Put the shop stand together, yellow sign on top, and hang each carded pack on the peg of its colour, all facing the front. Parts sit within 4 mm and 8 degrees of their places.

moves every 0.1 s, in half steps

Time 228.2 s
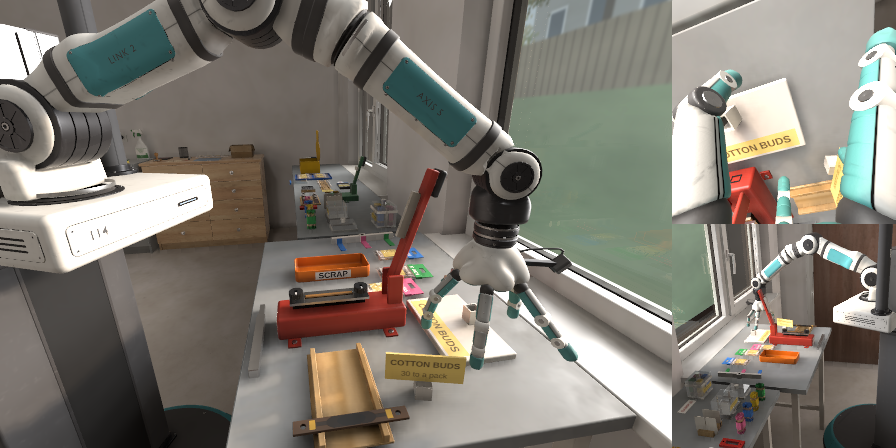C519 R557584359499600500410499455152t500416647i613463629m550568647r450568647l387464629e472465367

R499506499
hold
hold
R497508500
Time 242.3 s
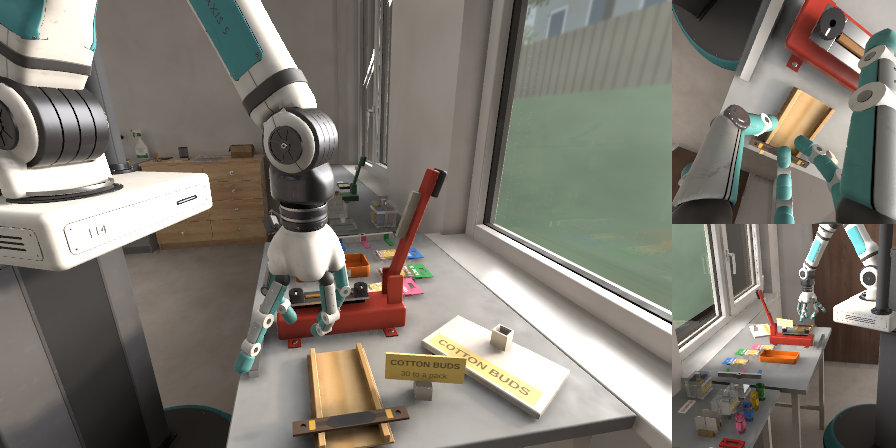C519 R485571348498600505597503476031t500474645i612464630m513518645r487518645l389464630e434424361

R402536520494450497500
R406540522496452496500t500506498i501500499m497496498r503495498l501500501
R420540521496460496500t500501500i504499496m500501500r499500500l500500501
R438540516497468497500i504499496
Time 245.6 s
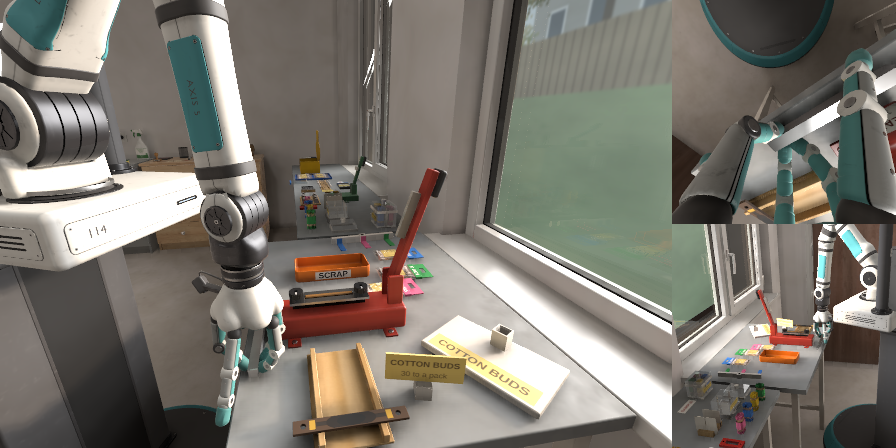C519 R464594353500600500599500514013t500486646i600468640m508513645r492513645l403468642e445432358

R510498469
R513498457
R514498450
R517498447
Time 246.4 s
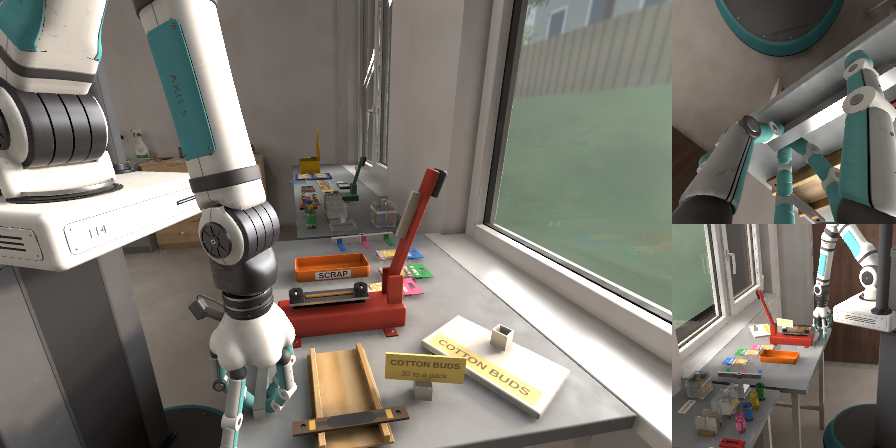C519 R471594334500600500599500514013t500486646i599468640m508513645r492513645l402468641e444434348

R515498451i494502503
R513498460
R509498470i495502503
R504498484i495501502m498489494r502488494
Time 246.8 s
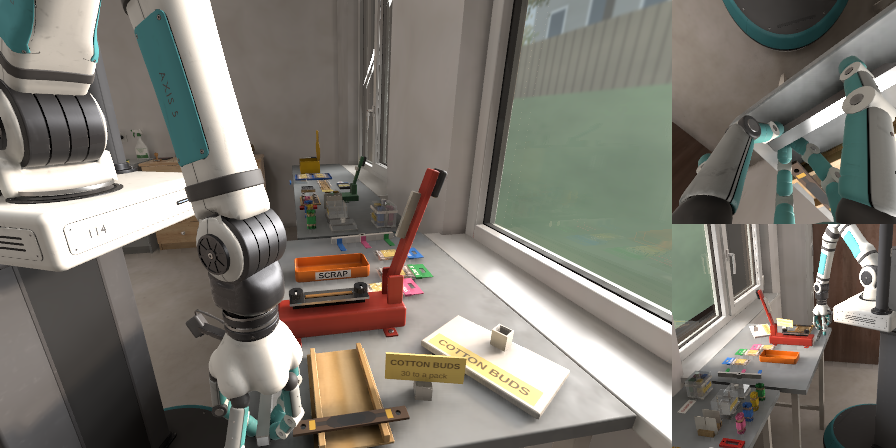C519 R474594325500600500599500514013t500486646i593470643m508513646r492513645l402468641e443436343

hold
hold
R499498501
hold
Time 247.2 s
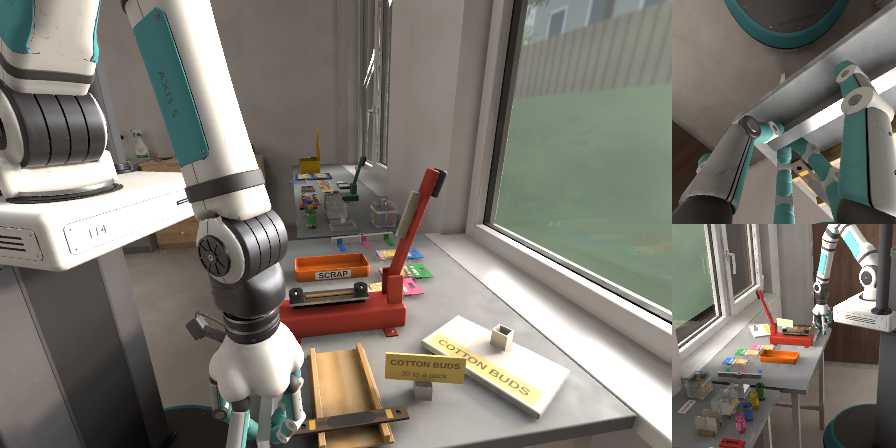C519 R475594324500600499599500514013t500486646i589471645m508512645r491512645l402468641e444436343

hold
R499498501
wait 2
Rm497491495r503490495
Rt500507497m499495498r501495498l499500500
Rt500499500m500499500r500499500
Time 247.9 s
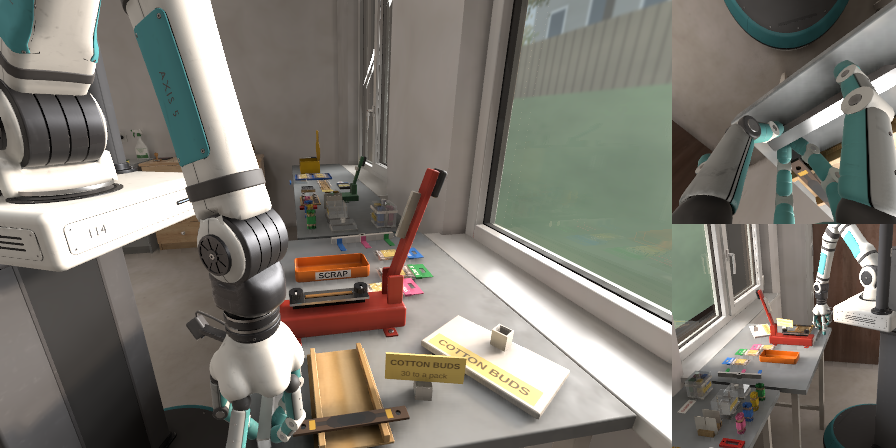C519 R475594325500600499599500514014t500485646i589471645m508513645r491513646l402468641e444436343

Rm501500500r499500500
Rm501501500r499501500
Rt500500499l501500501
Rt500499500i502500499m502501500r499502500l500500501
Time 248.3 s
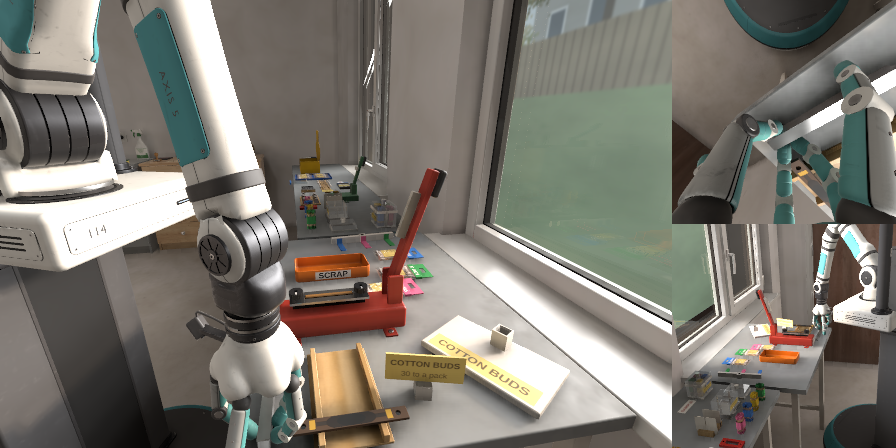C519 R475594325500600499599500514018t500483646i589471645m509514646r490514646l401468641e444436343

Rt500494500i504499498m504504500r496505500l498499499
Rt500492500i512496494m505506500r495506500l493498494
R499488501i513496492m504505501l495498496
R497476503t500499500i515495490m501501501r499501501l490497492
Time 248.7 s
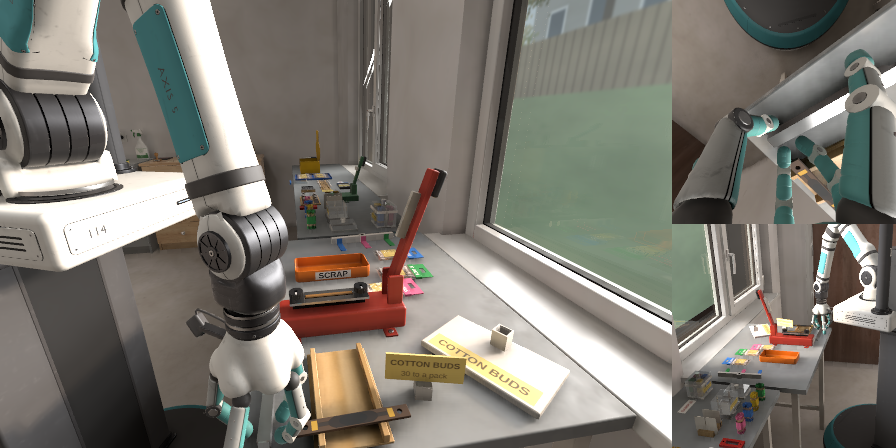C519 R475592325500600499599500514032t500476646i601467639m513519646r486519646l397466637e443435344

R496462516t500498501i512496491m502502501r498503501l491497492
R494456533t500497500m502502500l493498494
R489460558497500500500t500497500i505498496l496499496
R487468578496500499500i503499497
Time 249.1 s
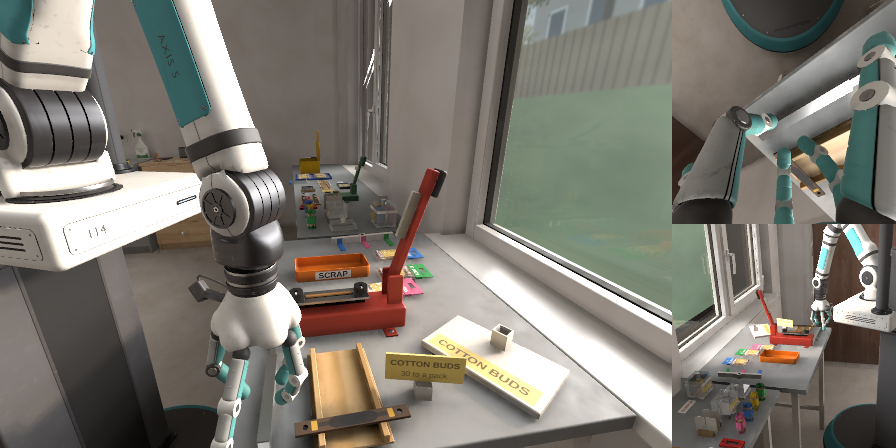C519 R473584334500600498599500514037t500473647i612464630m515521646r485521647l389464630e437429351

R485472587496500499500m501501500l498499499
R484474584496500499500
R487488570i503499497
R490506551499500499500
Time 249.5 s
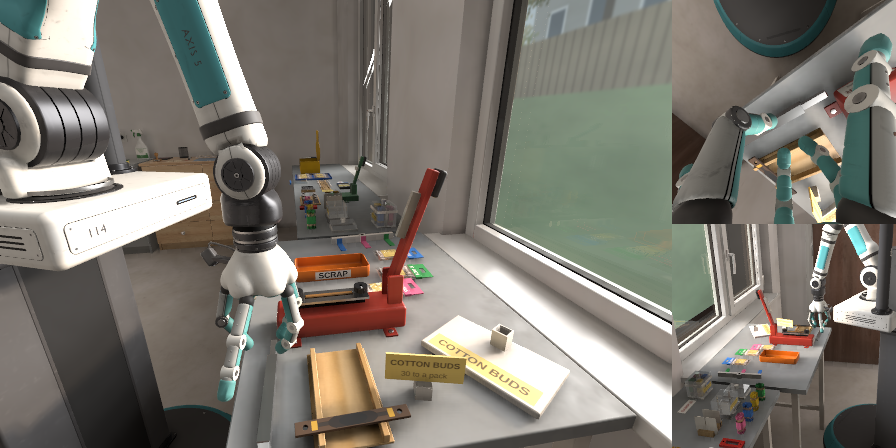C519 R471580351501600494599500514037t500473647i610464632m516522646r484522647l387463629e433423363

R494518527
R496520510
R500514500
hold
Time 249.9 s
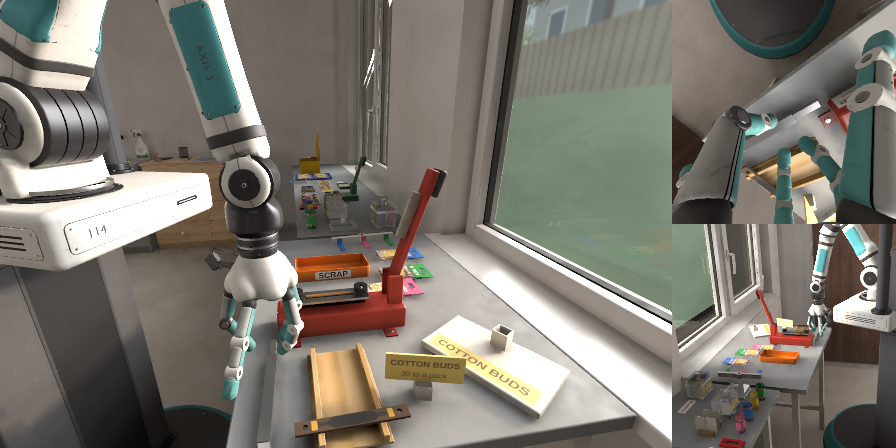C519 R471584353501600494599500514037t500473647i611464630m516522646r484522647l387463629e437425364

hold
R496498499
hold
R499508499
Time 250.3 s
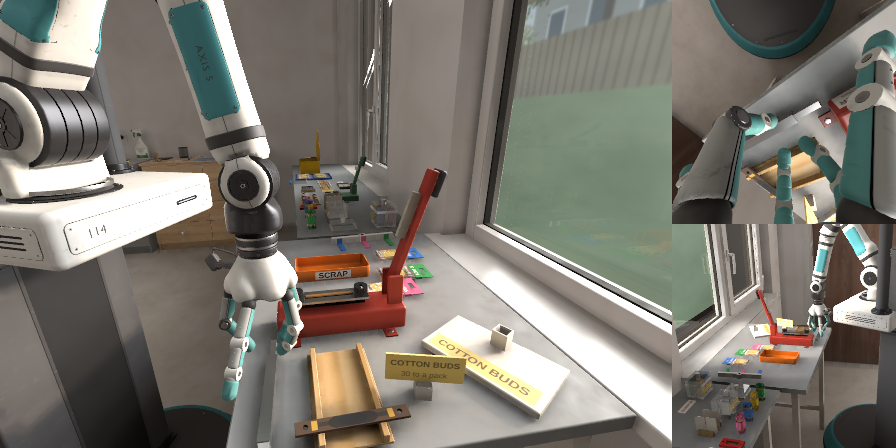C519 R470584353501600494599500514037t500473647i612464630m516522646r484522647l387463629e437425364

R500522497500502500500
R500530497
R500532497499502501500
R499526499
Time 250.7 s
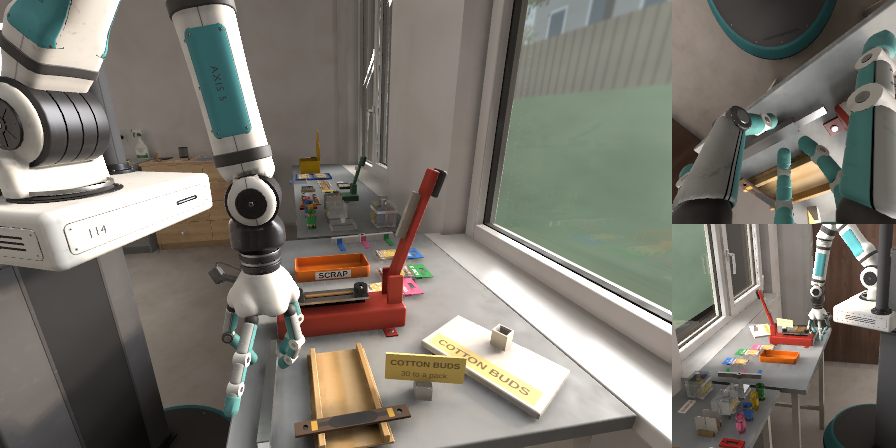C519 R471591353500600494599501513037t500473647i612464630m516522646r484522647l387463629e443430362

R499518499500502500500t500501500i501500499m499499500r501499500
R499512499t500505500m497496500r503496500
R497510497
R499506499t500505500m497496500r503495500
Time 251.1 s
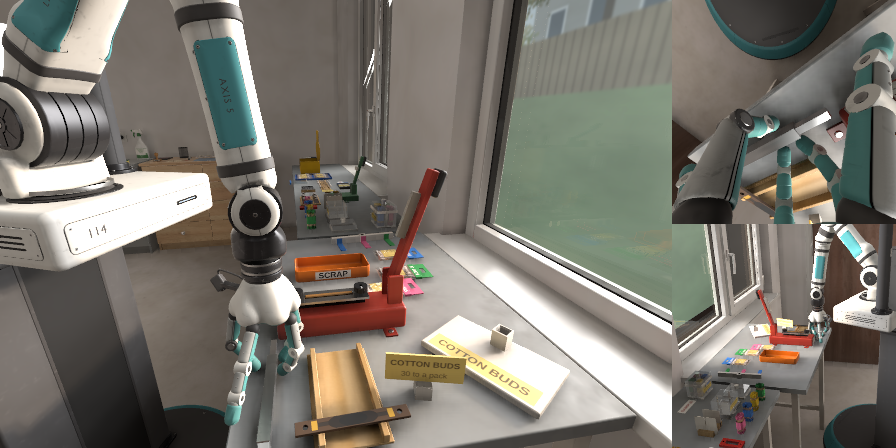C519 R471594352500600494599501512029t500477647i610464632m513519647r487518647l387463629e446432362

Rt500505500m497496500r503495500
Rt500505500m497496500r503495500
Rt500505500m497496500r504495500
R499498499500502500500t500505500m497496500r504495499
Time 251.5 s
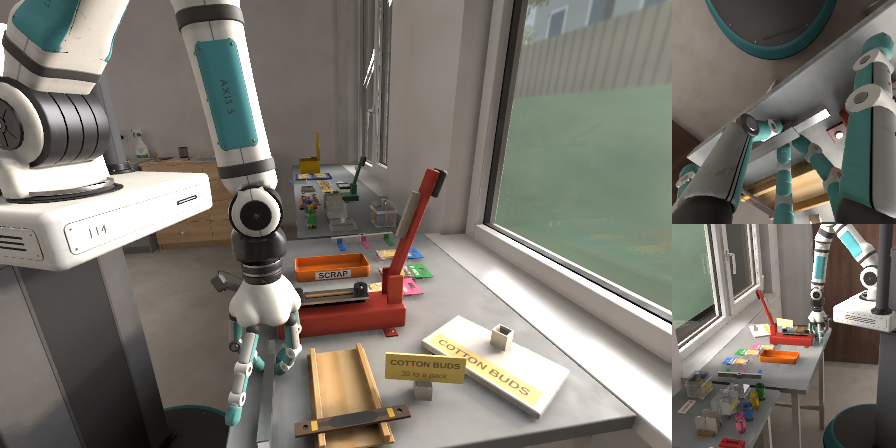C519 R471594353500600494599501512018t500483647i610464632m510514647r490514647l387463629e447433362

Rt500505500m497496500r504495499
Rt500500499m497495500r501499499
Rt500505497m497496498r503495497
R496500499t500517490i499500500m492489491r509487491l504501504
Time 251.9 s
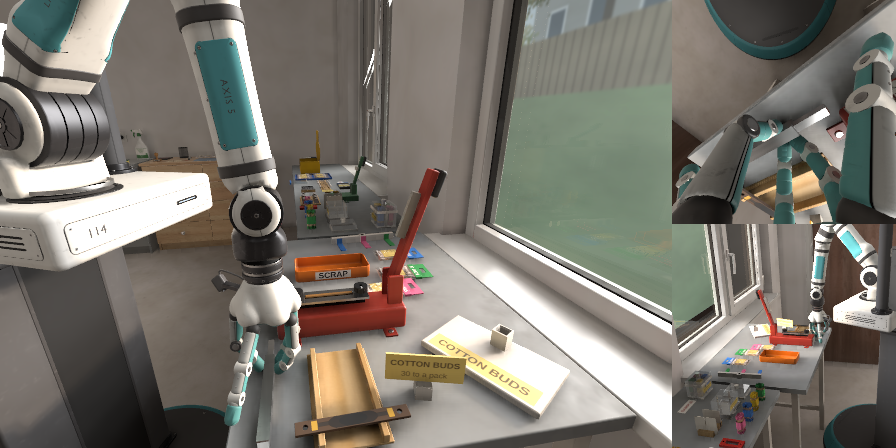C519 R471594352500600494599501511014t500484647i610464632m508512647r492512647l387463629e447433362

Rt500527482i497501503m488482485r513480485l506502505
Rt500529479i495502504m487480483r514478483l506502505
Ri495502504r513478483l506502505
Ri495502504m488480484l506502505
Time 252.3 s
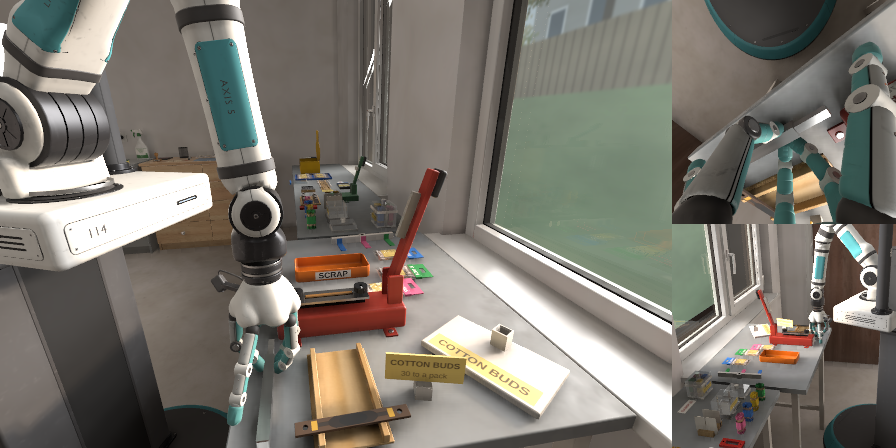C519 R471594352500600494599501511011t500486646i604466637m507511646r494512646l394465635e447433362

Ri494502504l506502505
Rt500527480l506502504
Rm489479484r512477483l506502504
R499498499i496501503l505502503
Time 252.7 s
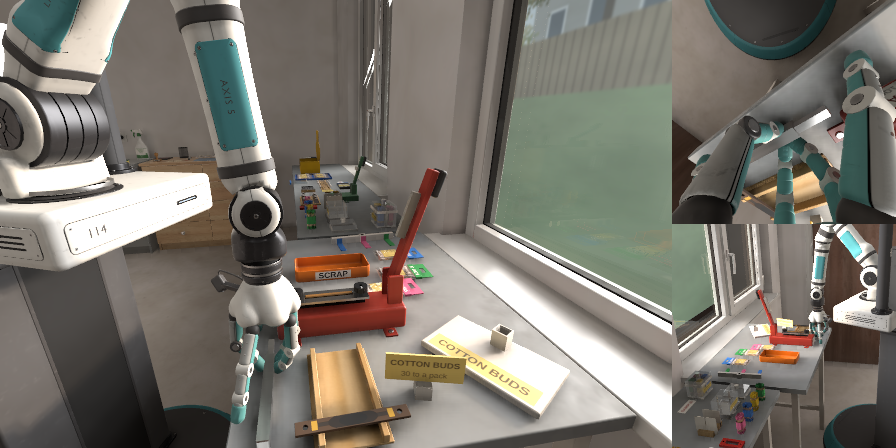C519 R471594352500600494599501511011t500486646i598468641m507511646r494511646l402468641e447433362

R497498497i495501503r511477483l505502503
Ri497501502l504502502
Ri501500499l504501502
Ri500500499m490479484l504501502
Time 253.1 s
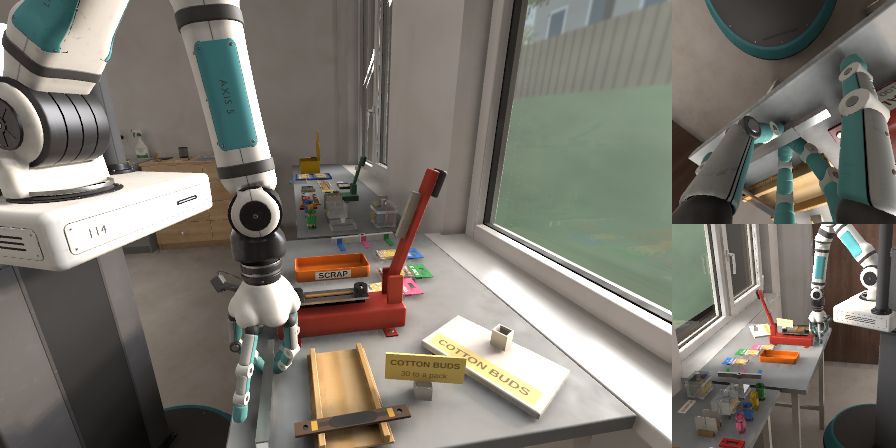C519 R471594352500600494599501511011t500486646i596469642m507511646r493511646l407470643e447433361

hold
R499492499i497501502l503501501
R500476497i495502502r510477483
R503456491497500494500
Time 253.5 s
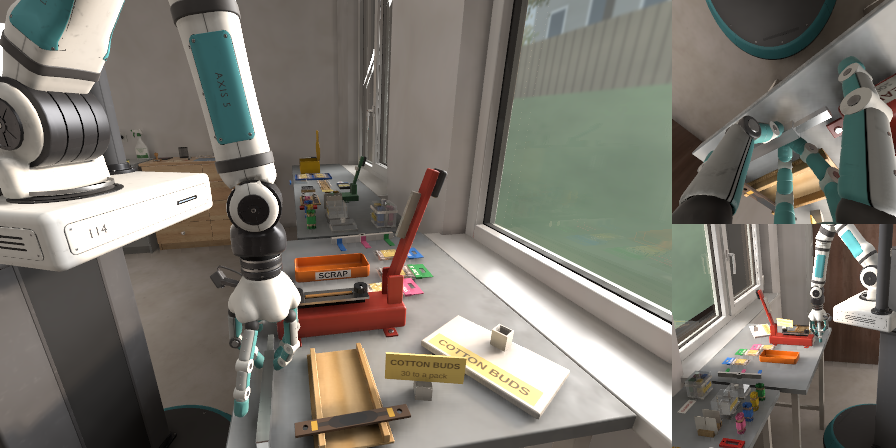C519 R471591352500600493599500511011t500486646i591471644m507511645r493511646l410471645e445431362

R509436481494500489500
R522424471491502483500
R534418461488506475500
R543428460490508469500
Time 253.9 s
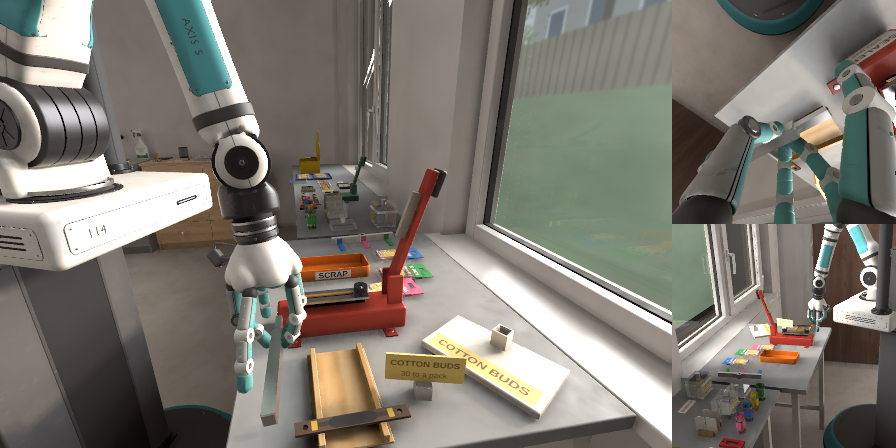C519 R477575345516598486599486509011t500486646i590471645m507511645r493511646l410471645e429421364

R547448473498510470500i499500501m491478484r509476483l501500501
R552464483502510474500
R558470485506510473500
R573476492514512467500
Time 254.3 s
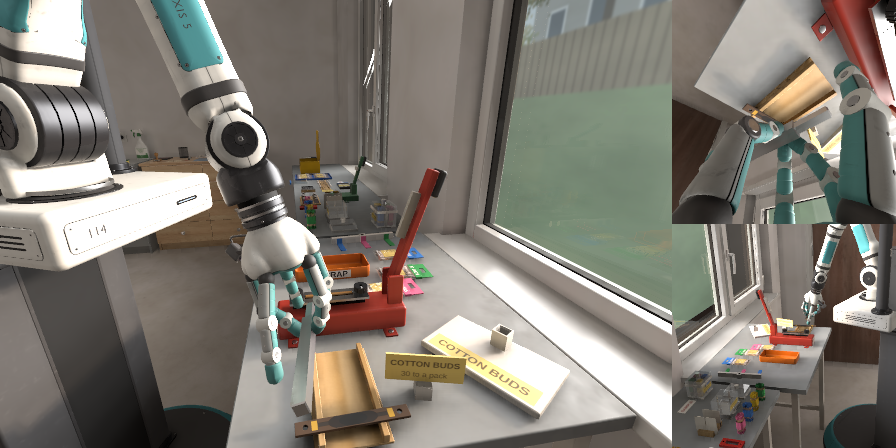C519 R490567342534593488594465500011t500486646i589471645m507511645r493511646l411471645e423419364

R589480501526516464500
R598482509534516463500
R595482515541512465500m492478485r509476483
R595478512546510469500
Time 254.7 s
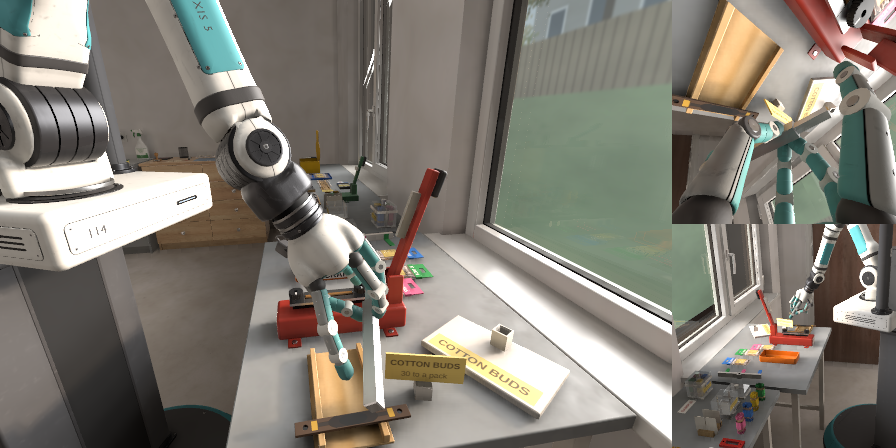C519 R512563344557582506581445479011t500486646i589471645m507511645r493511646l411471646e429422359

R595474509549508471500
R594468505549506474500
R591464503550506478500
R588464505552504480500
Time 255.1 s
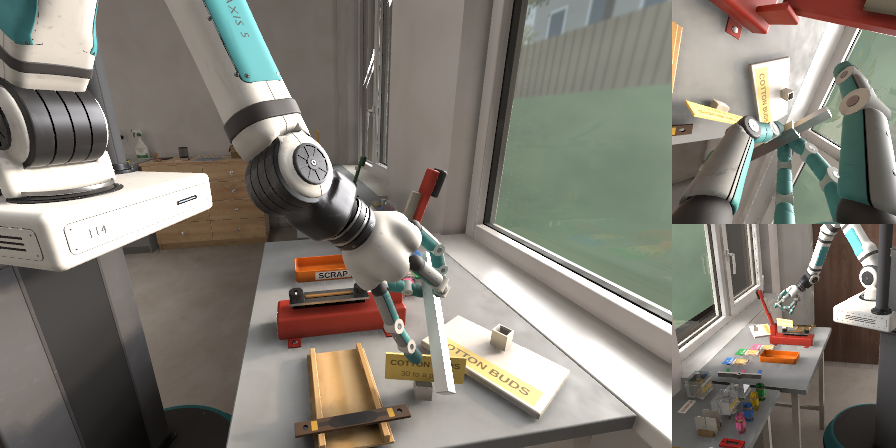C519 R533556347570565530570445454011t500486646i589471645m507511645r493511646l411471646e438429352

R584466507553504484500
R578470513553504487500m493478485r508476484
R574474517553504490500
R569480523555504491500
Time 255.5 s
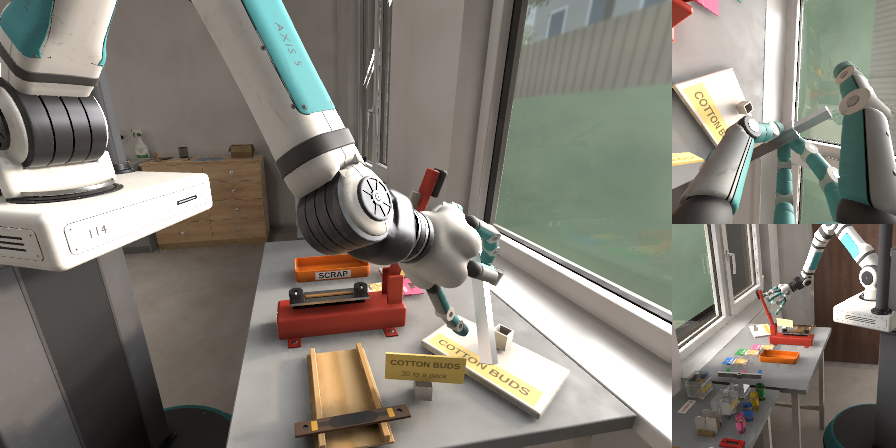C519 R550550351576543549565462434011t500486646i589471645m507511645r493511646l411471646e448439346

R566482526556504492500
R560486529555502494500
R553490528552502494500m494478486
R545500525548502496500
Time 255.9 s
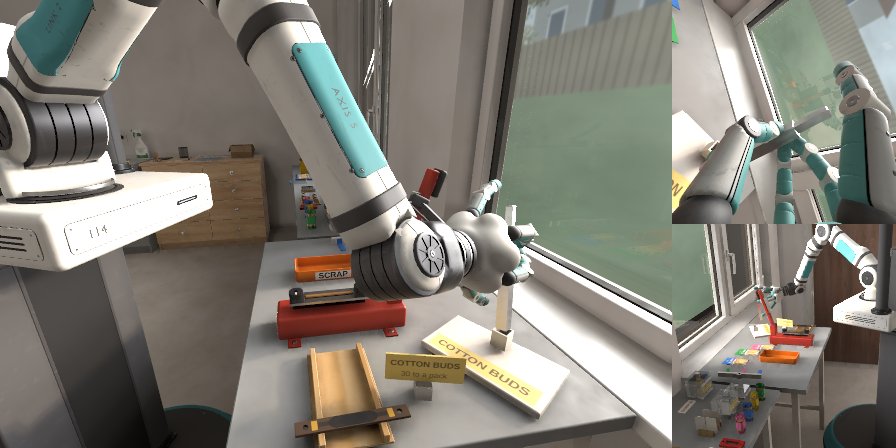C519 R563547357578518560562489423011t500486646i589471645m507511645r493511646l411471646e459452343

R535508521541500497500
R519518512525498496500
R506522503510500498500
R500516500m495478486r507476484
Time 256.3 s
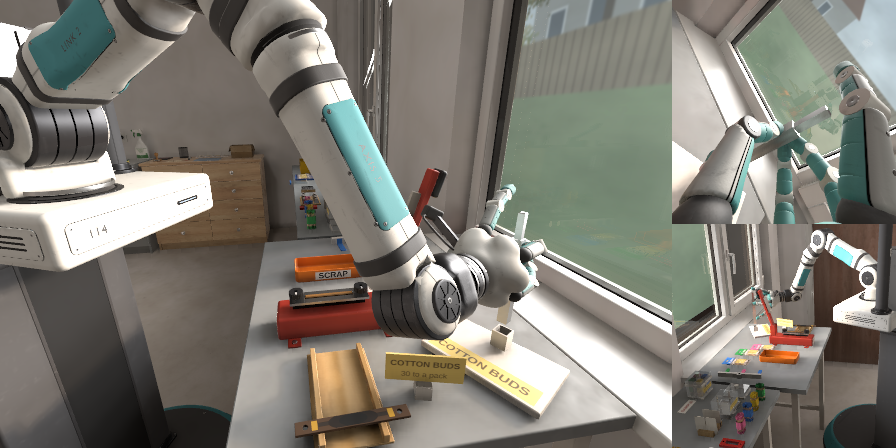C519 R567551360577507563563501422011t500486646i589471645m507511645r493511646l411471646e465462343

hold
hold
R499496499501500499500
hold
R497498497500500500500
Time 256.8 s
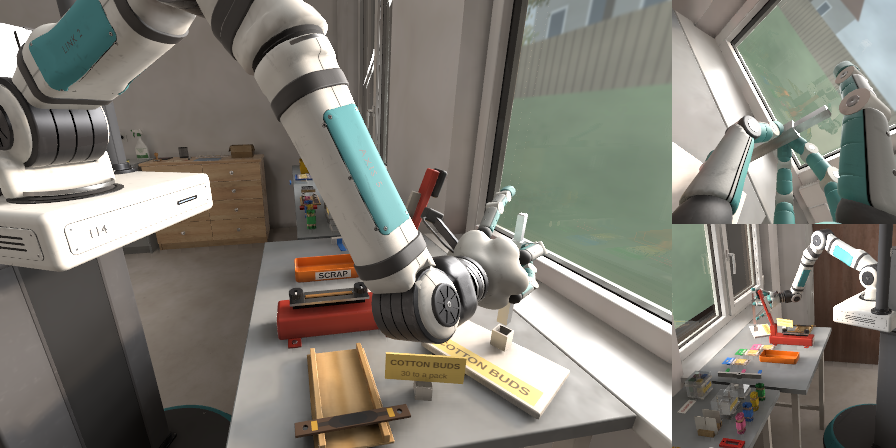C519 R567551360577506563563501422011t500485646i589471645m507511645r493511646l411471646e465463343

hold
R497502497497500500500
R499504499t499528479m496478486r506475484
R499502499
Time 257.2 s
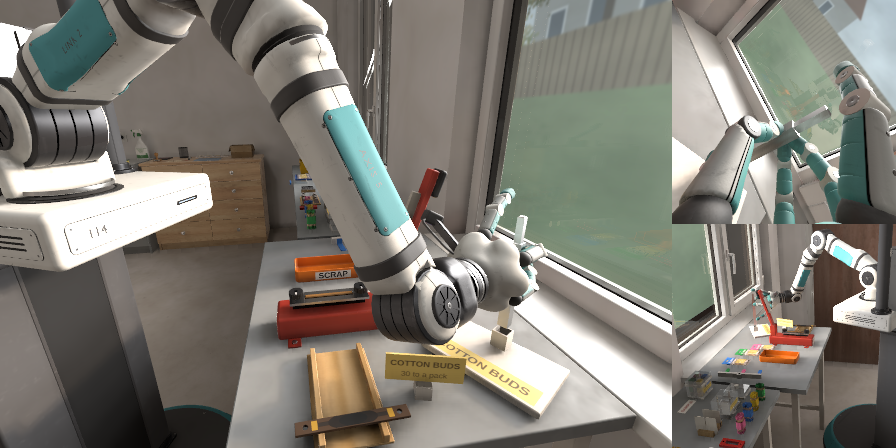C519 R567552359577508563563500422011t500485646i589471645m507511645r493511646l411471646e465463342

R499500499
R499502499
R497506500
R497510500
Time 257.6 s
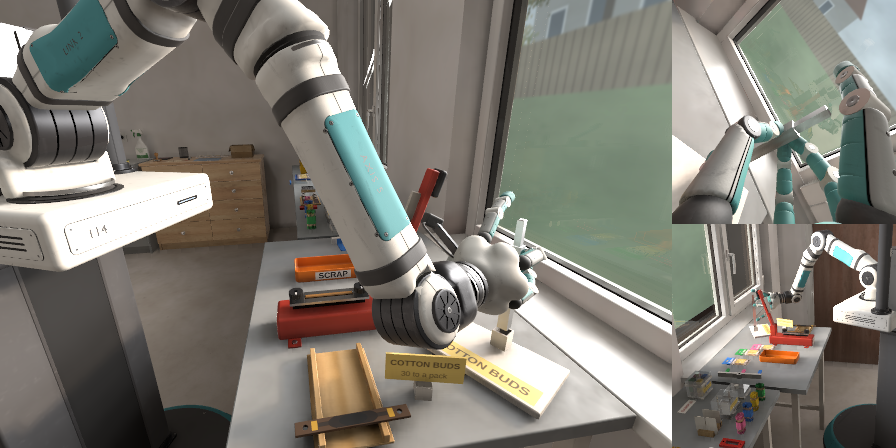C519 R567554359577508563563500422011t500485646i589471645m507511645r493511646l411471646e466464342

R497510500
R499508499
R499508499
R497508500
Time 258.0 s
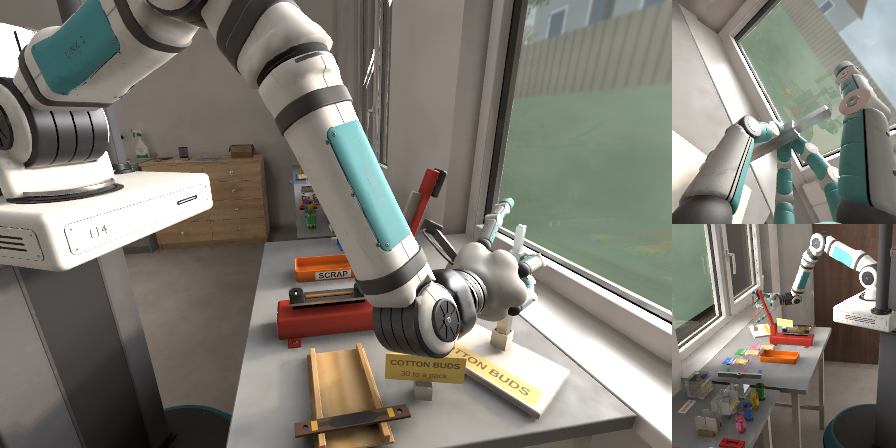C519 R567556359577508563563500422011t500485646i589471645m507511645r493511646l411471646e467466342

R497510500m497478487r505475485
R499508499
R499508499
R499508499
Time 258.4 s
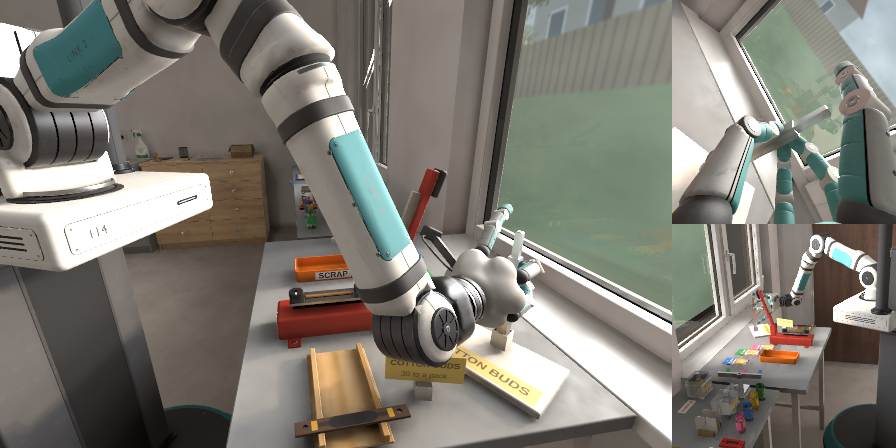C519 R567559359577508563563500422011t500485646i589471645m507511646r493511646l411471646e467468342

R497510500
R497510500
R497508500
R499508499
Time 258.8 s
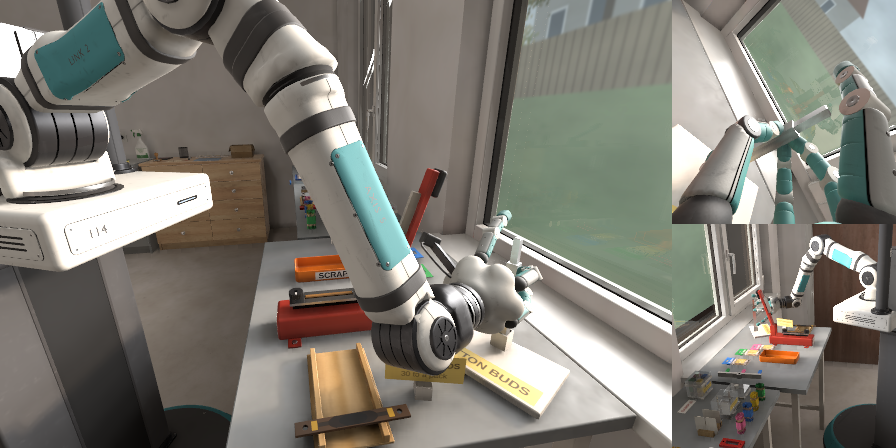C519 R567561359577508563563500422011t500485646i589471645m507511646r493511646l411471646e468470341

R499506499
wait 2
R497498500
Rt499529479m498478487r504475485
Rt500523485m495485491r506482489
R499500499t500508496m500494498r501493497
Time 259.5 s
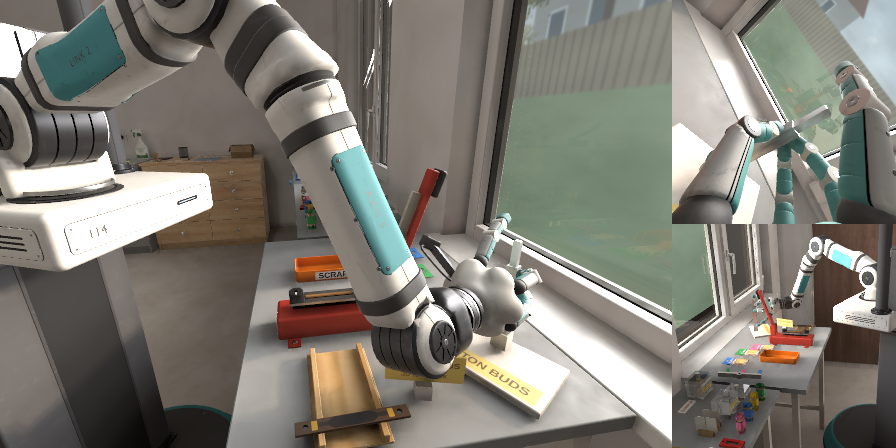C519 R567562359577508563563500422011t500485646i589471645m507511646r493511646l411471646e468471341

Rt500499500m501500500r499500500
Rm501500500r499500500
Rt500500499m501500499r499500499
Rt500500499m501501499r499500499
Rt500498499m502502499r498502499
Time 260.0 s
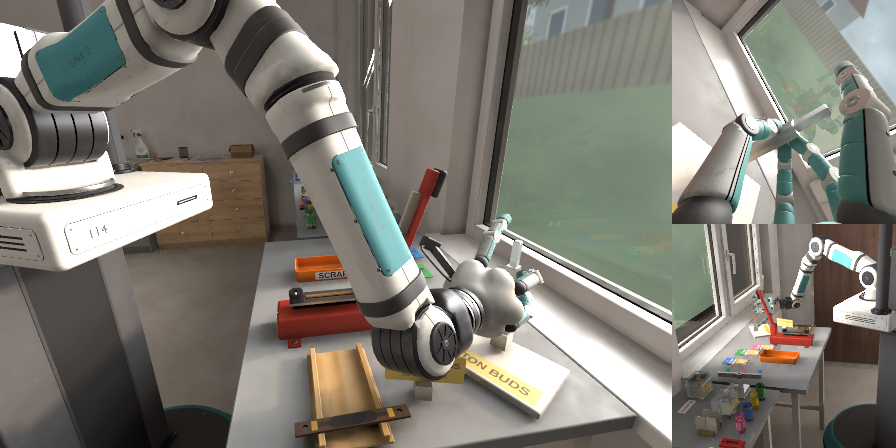C519 R567562359577508563563500422016t500482647i589471645m508513645r492512646l411471646e469471341

Rt500494499i508497496m505506500r494507500l492498496
R496498499t500490500i515495492m507508501r492510501l487496492
R488494492t500493500i515495491m505507501r494507501l485495491
R477486484497500500500t500500501i511496492m501502501r499501501l487496491
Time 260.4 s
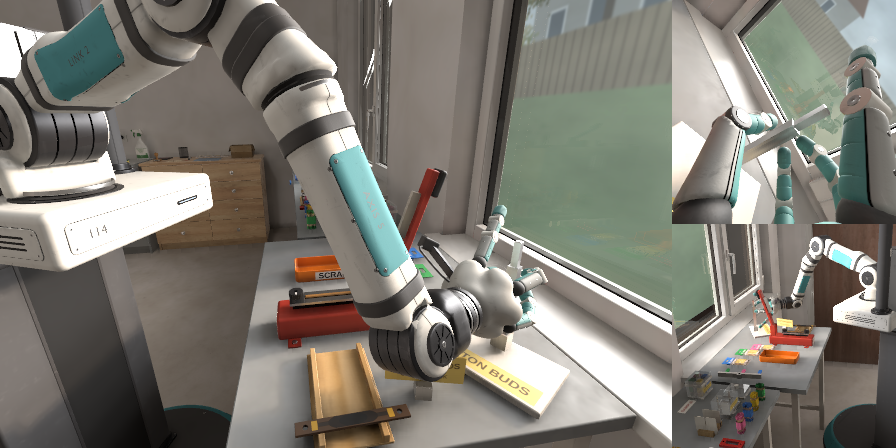C519 R566562358578508563563500422035t500473646i603466637m514520646r485521647l397467638e468471341

R472462480490500496500i506498495l489496491
R475434482481498491500t500503500i506498495l492498493
R476412488474496487500i505499496l494498495
R476398494468496484500i504499497
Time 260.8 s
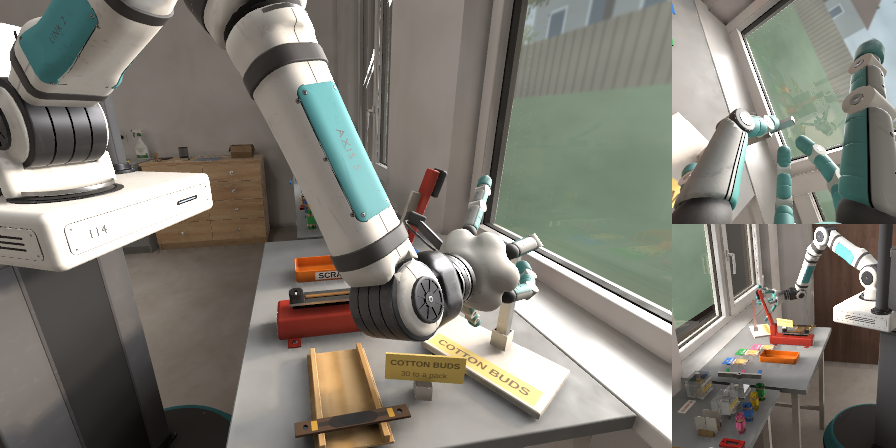C519 R560547355577512562563484424030t500477646i607465635m513519646r486519647l388464630e462458340

R476392502464494483500i504499497
R476394511460494482500
R472396521457494482500i504499496
R470400532454494482500
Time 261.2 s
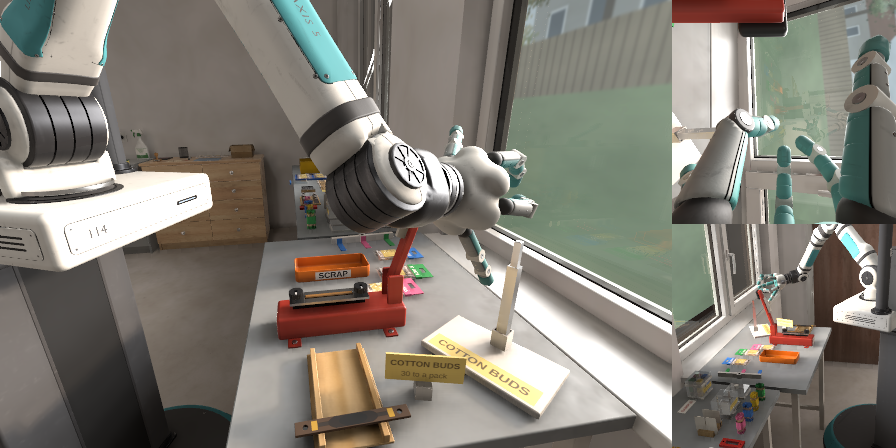C519 R555525358577521560562453437030t500477646i609465633m513519646r487519647l387463629e448438347

R472410545453494480500
R475420556451494479500i502499498
R480436571451492482500
R484448584450492483500
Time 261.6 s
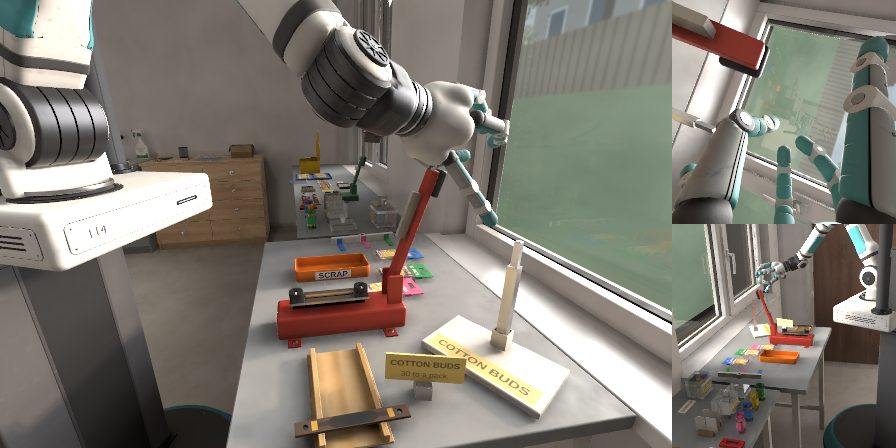C519 R550510371578531554556426462030t500477646i608465633m513519646r487519647l387463629e432423360

R491464595451492485500i504499496
R492476602454492485500
R492488605457492487500
R492496605457490490500
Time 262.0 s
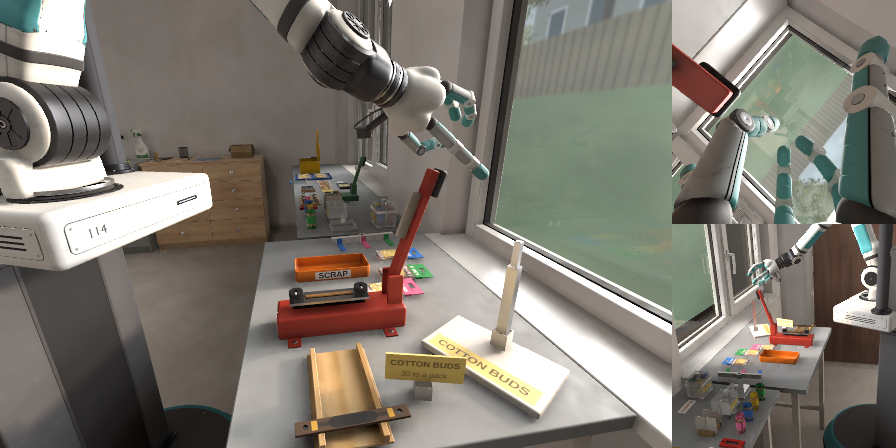C519 R549506394579540547548413494030t500477646i609465633m513519646r487519647l387463629e421418370

R489506605460490493500
R488514604462490494500
R485526601462488497500
R484534597462486500500
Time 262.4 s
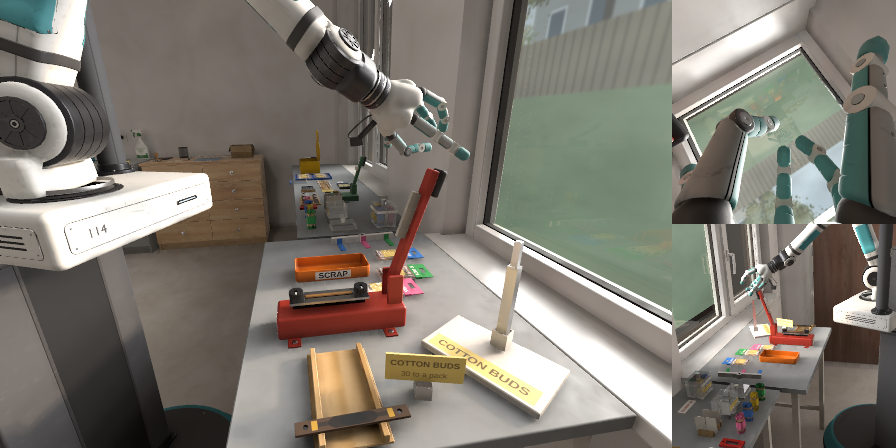C519 R547511416577551540545414524030t500477646i609465633m513519646r487519647l387463629e419417377

R482544593462484503500
R480550588461484504500
R482556584461482507500
R483558580462482508500
